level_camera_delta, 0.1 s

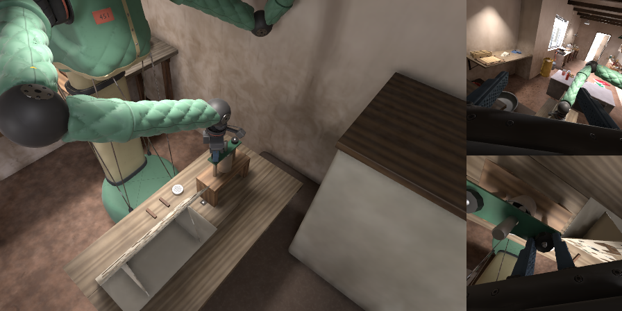R -15 830 706, -1 100 0, 8 0 -100, 28. L 293 228 1035, -22 7 -97, -98 1 22, 110. Camera 1084, 5 76 65, 100 -6 0

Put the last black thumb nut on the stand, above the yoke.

R501501500499557500473 L500501500500500500500
